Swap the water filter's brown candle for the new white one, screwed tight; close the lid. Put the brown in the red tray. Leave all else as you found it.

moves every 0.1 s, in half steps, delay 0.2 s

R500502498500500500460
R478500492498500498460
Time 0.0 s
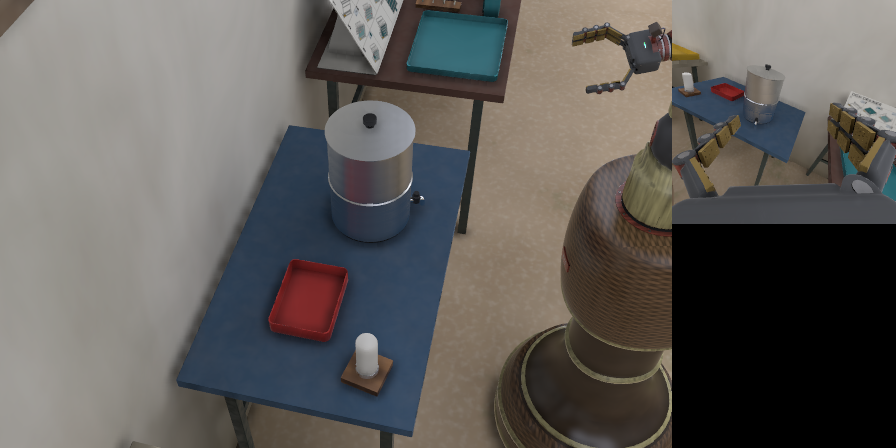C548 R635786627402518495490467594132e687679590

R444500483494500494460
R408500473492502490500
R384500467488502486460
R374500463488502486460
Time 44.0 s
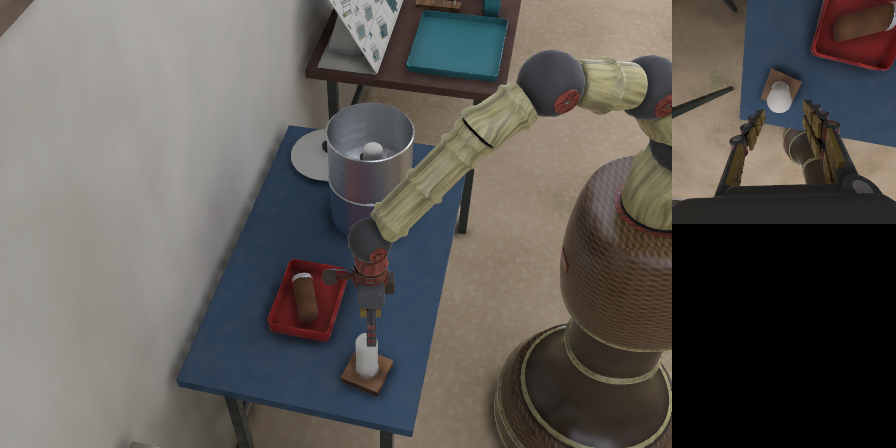C548 R507835477500600501498499600062e583701506

hold
R492512494
R484526486
R486544488
R496552496498500502497
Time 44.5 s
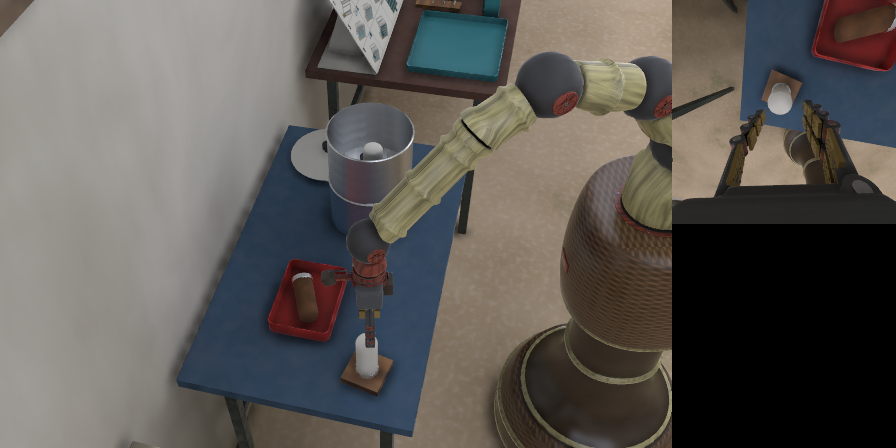C548 R505838475500600501498499600062e581704505

R502560502498500502500
R502560504500500502496
R502554502500500500500
R502540502500500500476
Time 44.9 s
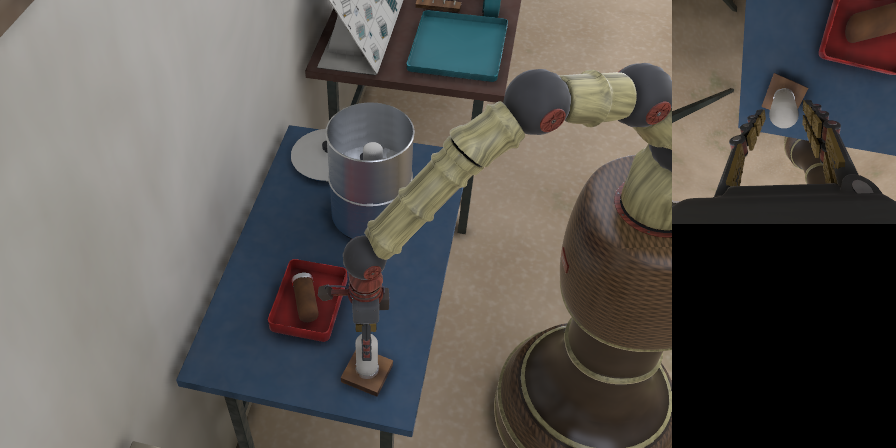C548 R504849475500600500498500600059e577711503

R502522502
hold
hold
hold
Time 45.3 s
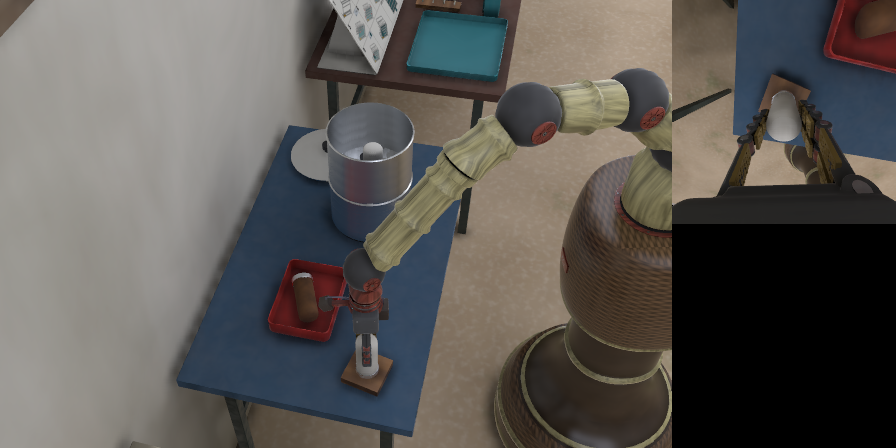C548 R504855475500600500498500600047e576715502

hold
hold
hold
R502494502
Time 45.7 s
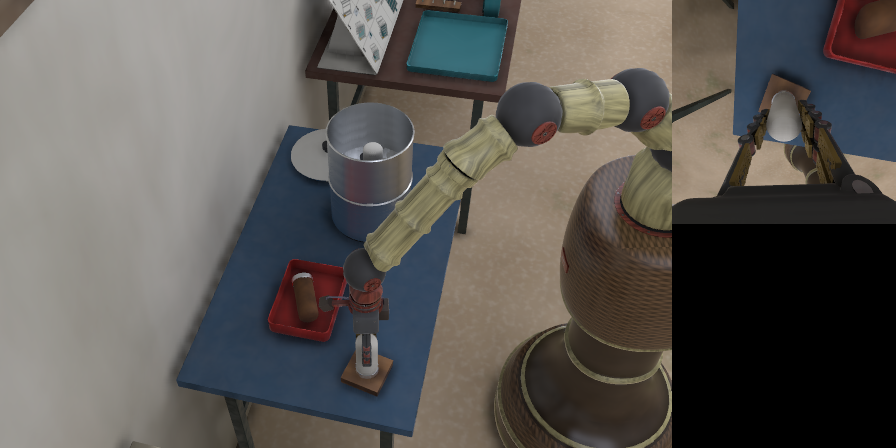C548 R505855475500600501498499600046e576715502

R502466502
R500434508500504502500
R496412536500518502500
R497412570500536500500
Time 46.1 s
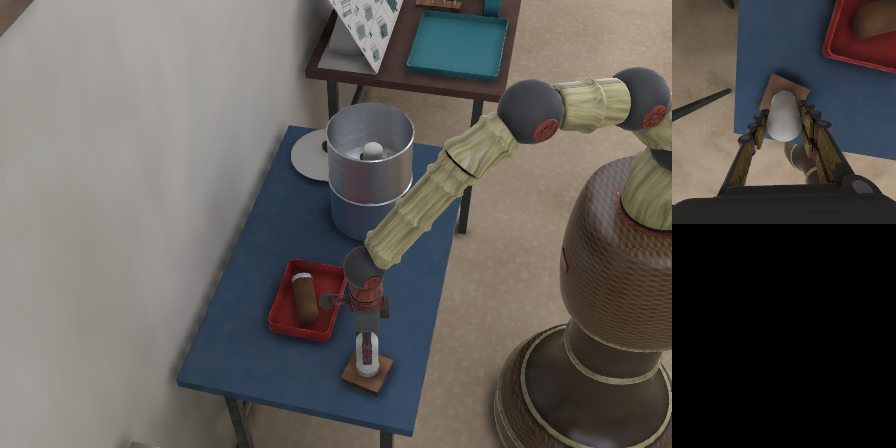C548 R504846476499600500500500600046e578710503

R495418596498546498500
R495422604500550498500
R495426608502548498500
R493422608502544500500
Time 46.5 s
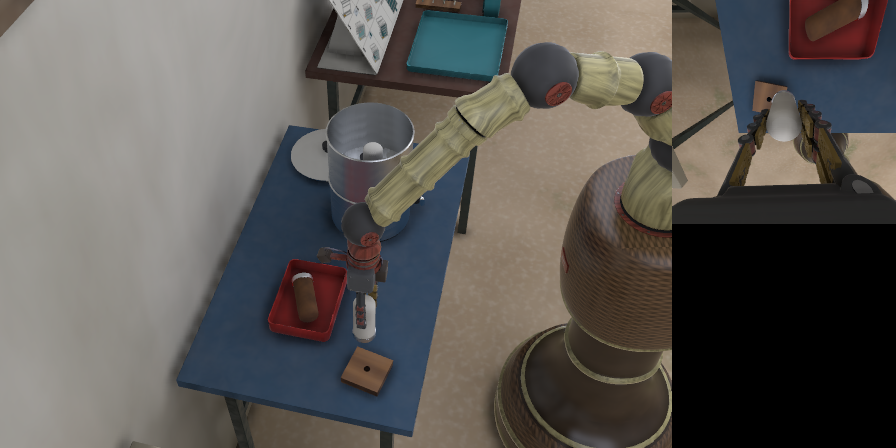C548 R503832492500600500528500596046e583698514

R495422608500538500500
R493420606500536500500
R493420606502532500500
R493418604502526500500
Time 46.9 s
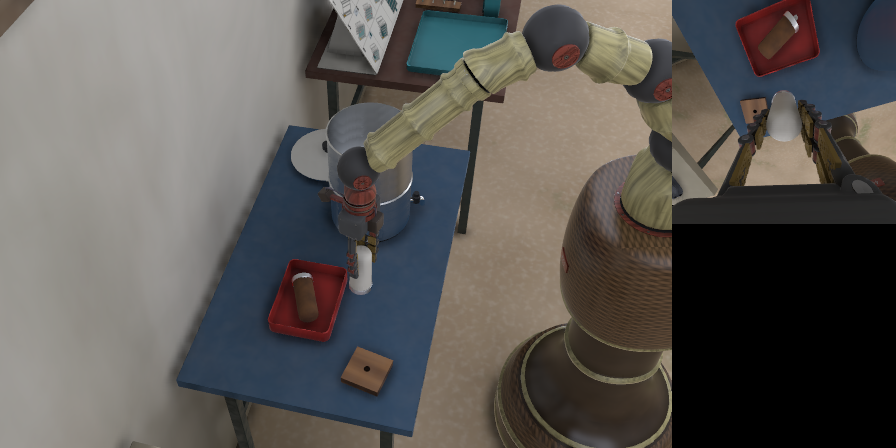C548 R502816513500600499554501584046e588689526

R495418604500522500500
R493418602500518500500
R493416602500514500500
R493414600502510500500
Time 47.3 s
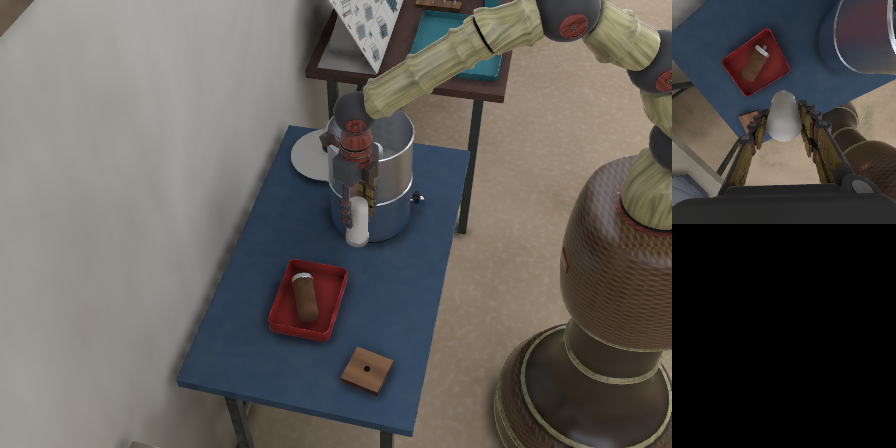C548 R500800534500600499567501574046e593683536

R495418602502508498500
R497420604500506500500
R501430610500504500500
R505436614
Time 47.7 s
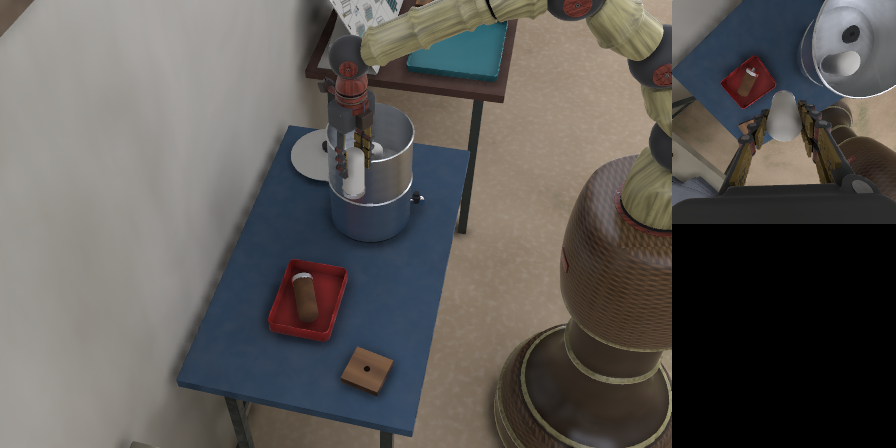C548 R499783554500600499572500570046e597679544

R509452620
R513464622
R521484626502498500500
R525500624502494500500
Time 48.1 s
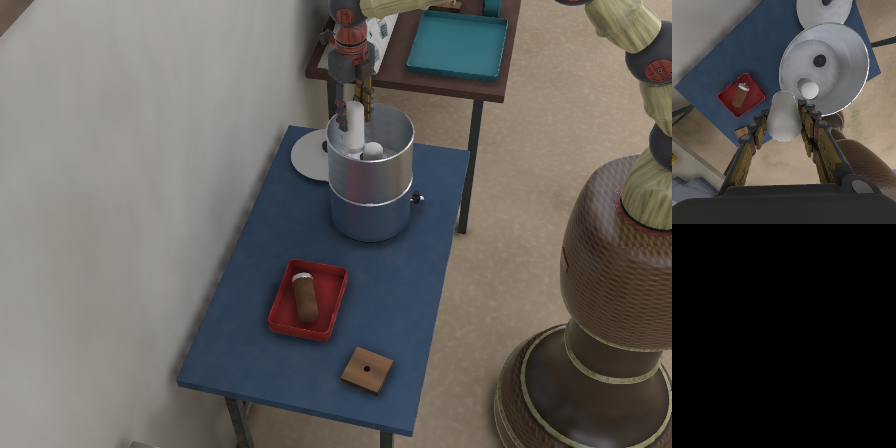C548 R500773578500600499572500569046e598678554

R529518612502492500500
R529530596502492500500
R523530572502494500500
R518522548502494500500
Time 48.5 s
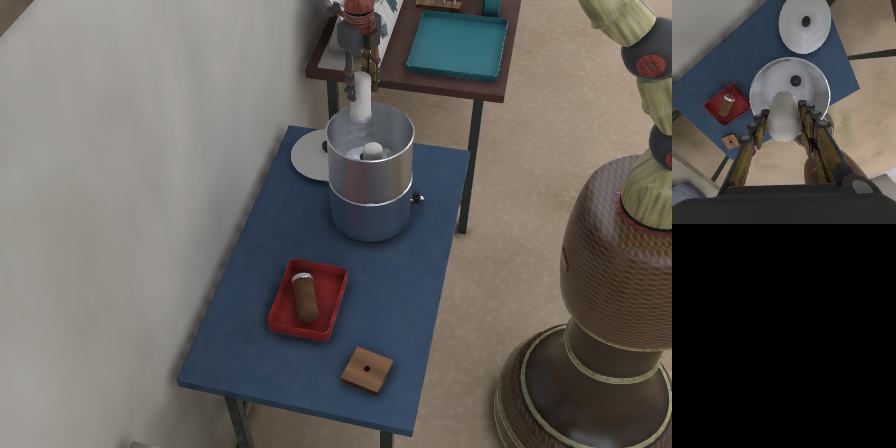C548 R505775602500600499569500573046e599680564

R510512522
hold
hold
hold
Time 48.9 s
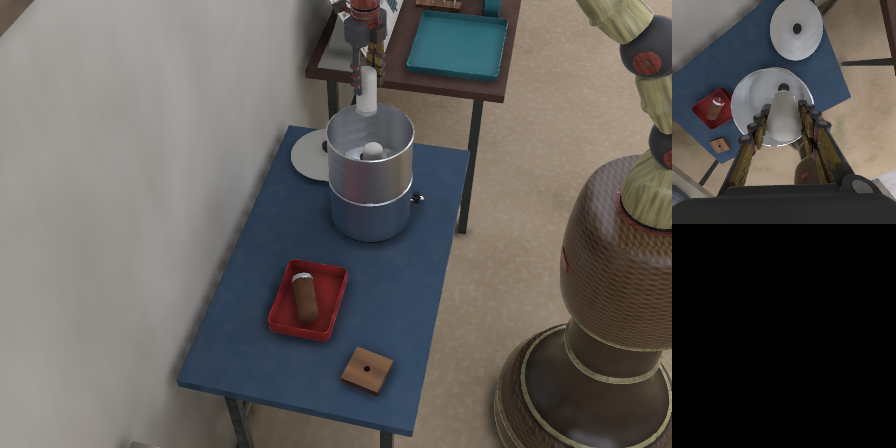C548 R507778608500600500567500574046e599682567

hold
hold
R504498494
hold
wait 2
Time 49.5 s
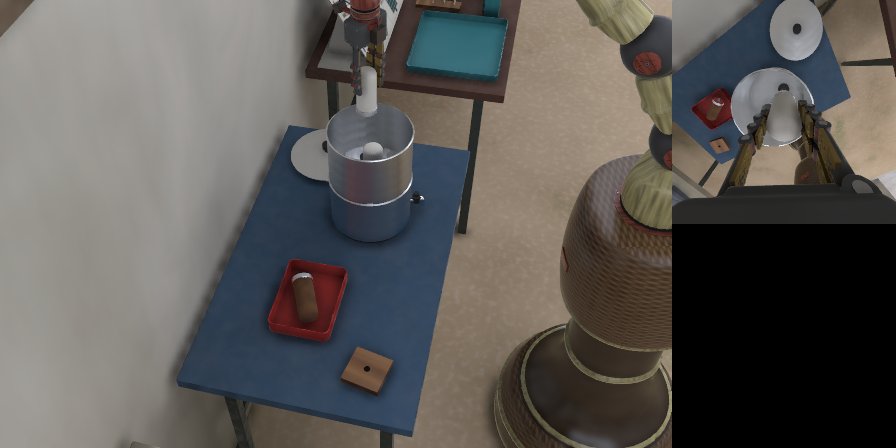C548 R507778608500600500567500574046e599681566

R502534500
R504570500
R506606500
R502612500
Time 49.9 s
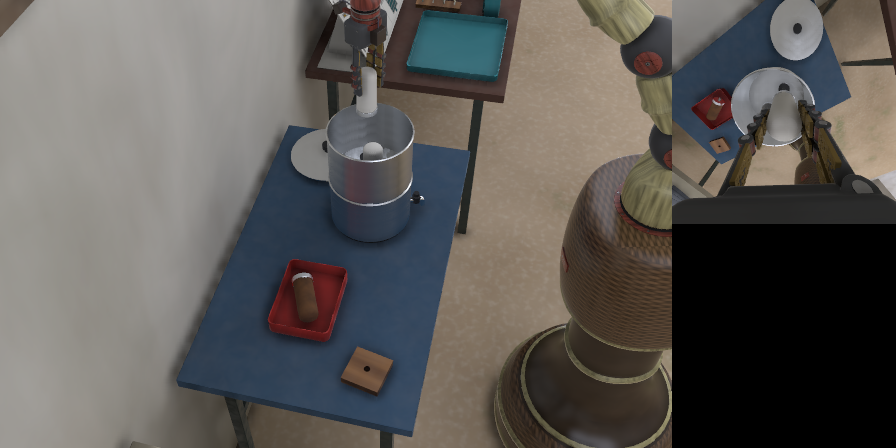C548 R508785608501600500567499574046e598683567

R504608498
R502590498
R502566498
R502546498
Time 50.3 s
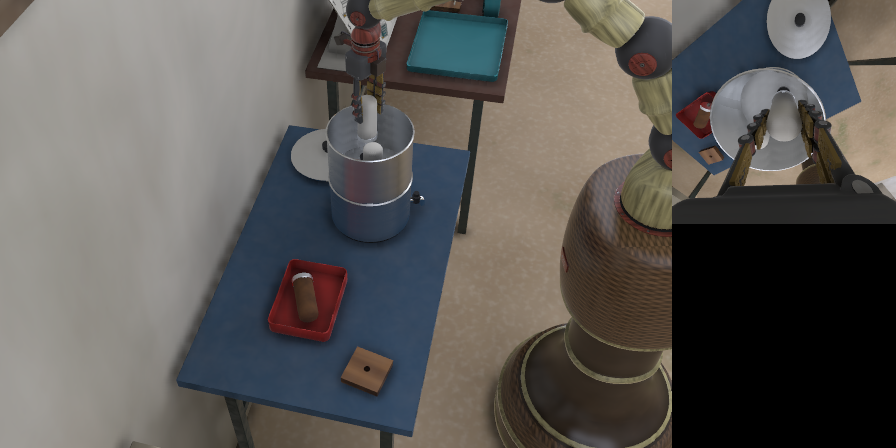C548 R508805608501600500567499574046e592690570

R504536498
R502528498
R502516500
R502506500
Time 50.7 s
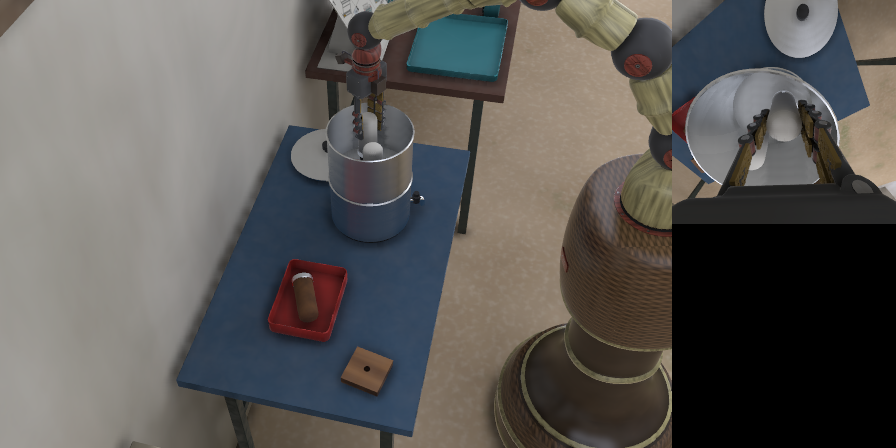C548 R508815608500600500567500574046e590694571

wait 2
R504504498
R504506498
hold
R504508500
hold
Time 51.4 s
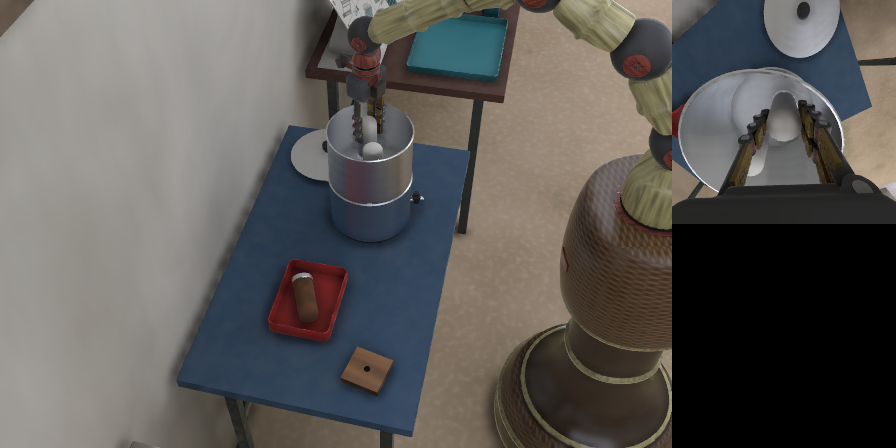C548 R508816608501600500567499574046e590694571

hold
R504506500500538502500
R502504498500576502500
R502504498500602502500
R502502498500608502500
R502502500500612502500
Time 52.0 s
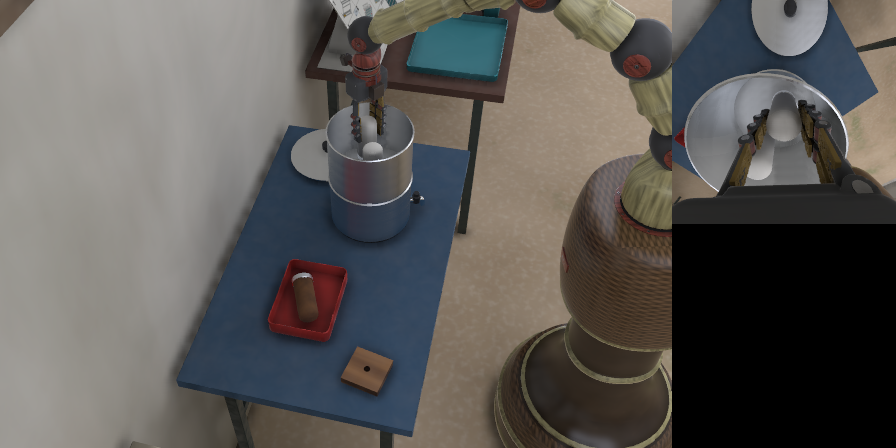C548 R508816608500600500587499549046e590694571

R502502500500614502500
R502502500500612502500
R502502500500612502500
R502502498500612502500
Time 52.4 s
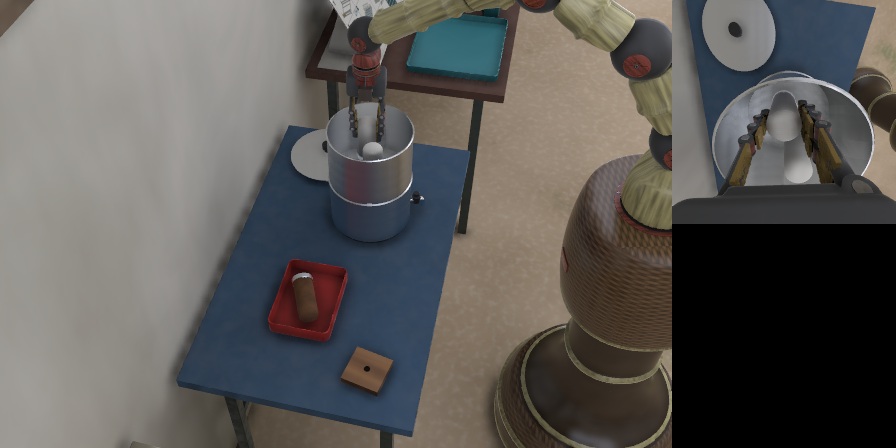C548 R508816608501600500596500472046e590694571

R502502498500612502500
R502502498500610502500
R502502500500610500500
R502502500500612500500
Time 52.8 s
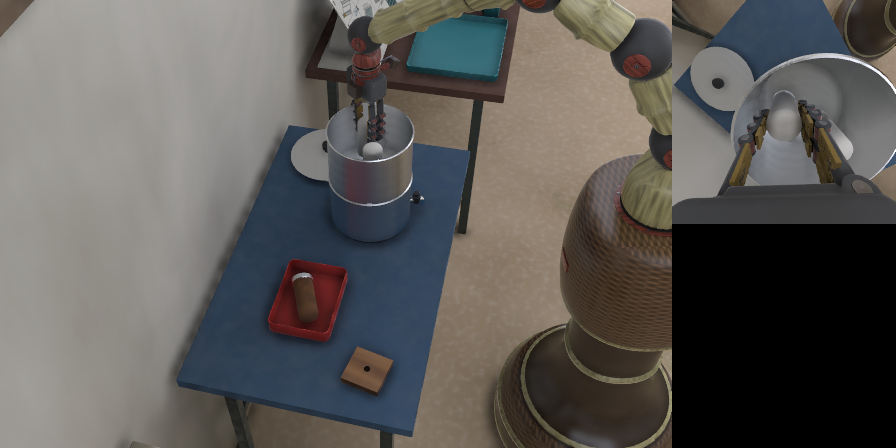C548 R508816608500600500549500413046e590694571

R502502500500612500500
R502502498500612500500
R502502498500612500500
R502502498500612500500
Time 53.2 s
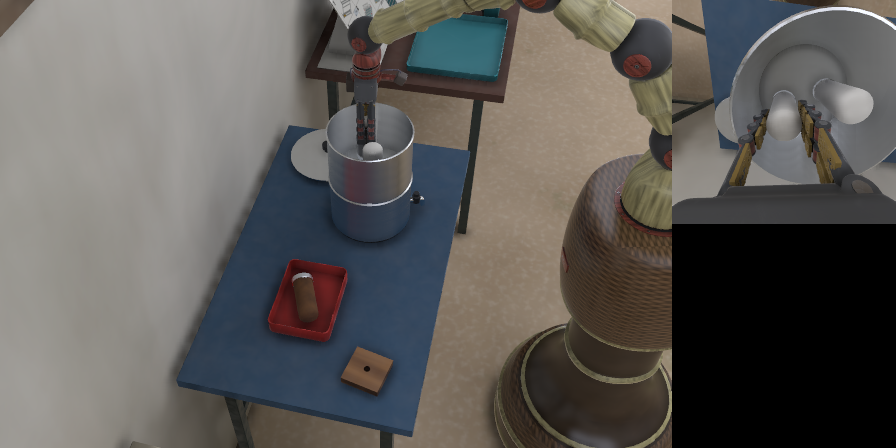C548 R508816608500600500473500404046e590694571

R502502500500612500500
R502502500500610500500
R502502500500610500500
R502502500500612500500
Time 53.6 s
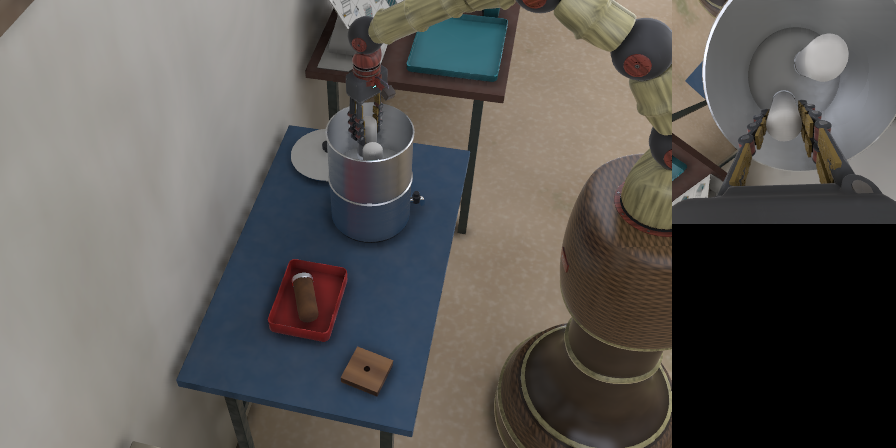C548 R508816608500600500413500451046e590694571

R502502500500612500500
R502502500500612500500
R502502500500612500500
R502502500500612500500
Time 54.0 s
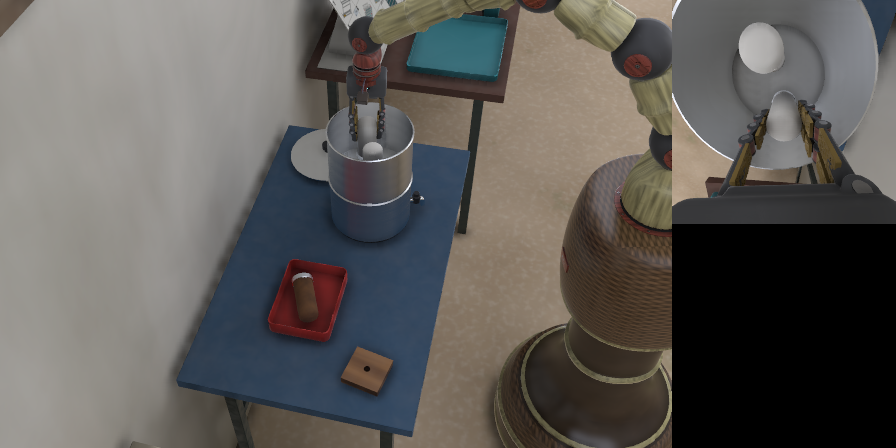C548 R508816608500600500404500527046e590694571

R502502500500610500500
R502502500500610500500
R502502500500610500500
R502502500500598500500
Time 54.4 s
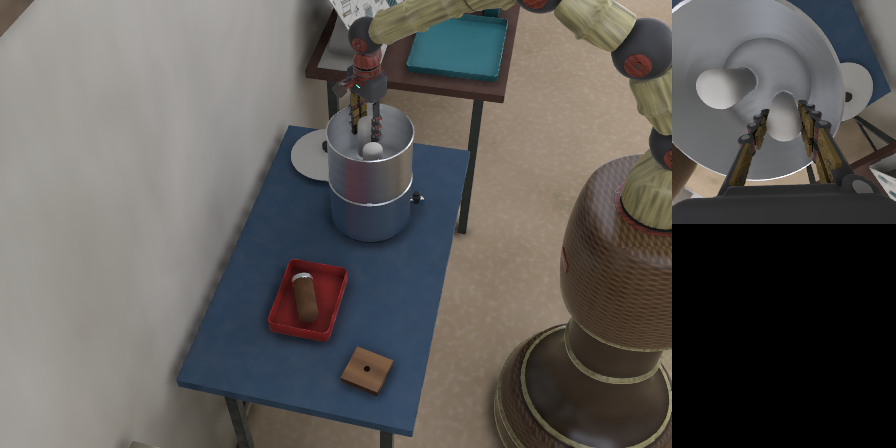C548 R508816608500600500451500587046e590694571

R502502500500580500500
R502502500500546500500
R502502500500518500500
hold
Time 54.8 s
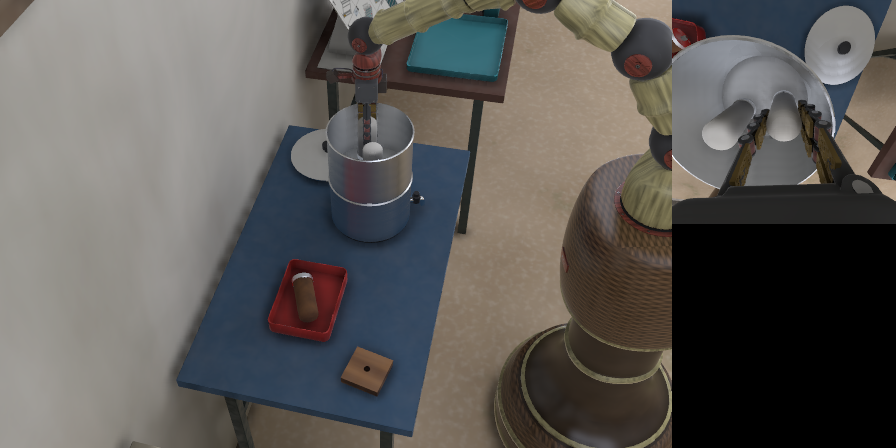C548 R508816608500600500514500599046e590695571

hold
R502504500500500500511
hold
hold
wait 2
